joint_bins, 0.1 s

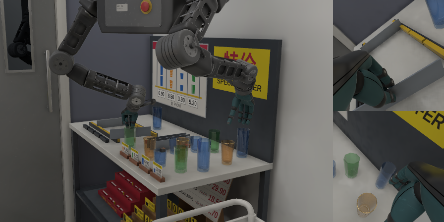R joints -58 2 17 138 32 -54 -10, 195 -283 189, -13 21 -97, 99 -2 -14, 96, tips 15 -12 123, 21 106 124, 4 106 125, -13 107 122. L joints -25 31 -37 108 -33 -84 115, 242 274 57, 4 6 -100, -48 -87 -7, 0, tips 15 -41 125, 24 -53 126, 6 -54 125, -10 -41 59. Torso joints 644. Base. Camera -1128 -829 519, 82 54 -20, 55 -83 1

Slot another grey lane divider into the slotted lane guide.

128 128 128 128 128 128 128 255 128 128 128 128 128 128 128 128 128 128 128 128 128 128 128 129 128 128 127 0 128 128 128 128 128 128 128 128 128 128 128 126 128 128 128 128
